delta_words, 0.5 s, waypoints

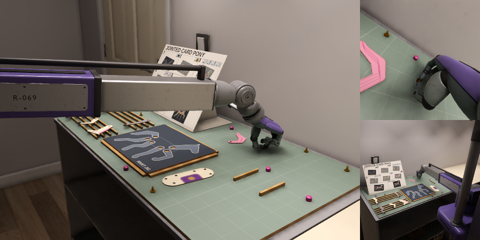R 267 445 988, 0 100 0, 92 0 38, 0, tips 18 36 104, 19 58 104, 6 33 79, -9 30 71, -17 30 62. Base. Camera 452, 0 33 94, 100 0 0

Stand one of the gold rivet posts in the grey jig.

R left 2 up 16 away 1 open 1t501503498i501496498m500500495r500499495l501500498
